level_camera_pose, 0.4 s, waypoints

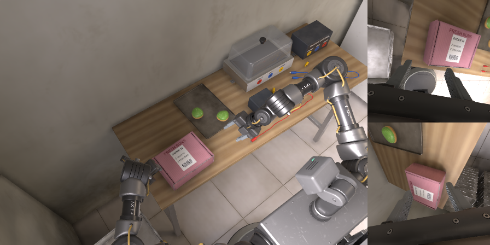R 151 1161 688, -55 83 10, 68 52 -52, 68. L -191 1140 490, 15 93 34, 77 -33 55, 68. Base. Camera 1362, -5 84 54, 100 6 0
R538790422445583510568552448068 L452785372515593534577467555068 B500500500

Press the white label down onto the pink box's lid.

L451785372515593534577468555068
